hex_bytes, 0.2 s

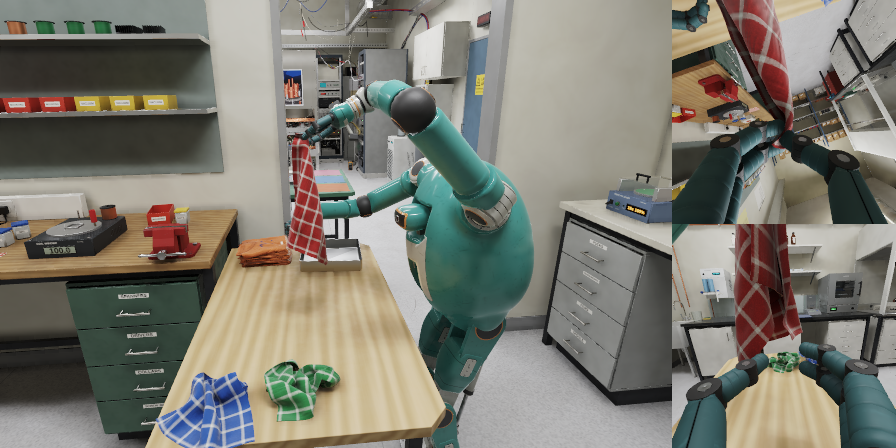R -118 417 1160, 3 -1 -100, -100 -1 -3, 32, tips 0 -25 145, 12 24 146, -12 24 147. L -88 110 1088, -86 47 -19, 0 -37 -93, 0, tips 0 3 141, 12 -7 145, -12 -5 144. Base. Camera 668, -1 32 95, 100 2 0

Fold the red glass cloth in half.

84589C8C48B8807802C3080080D8098007ED8058007F47FC800800800800800800FFF800800800800800800800800800800800800
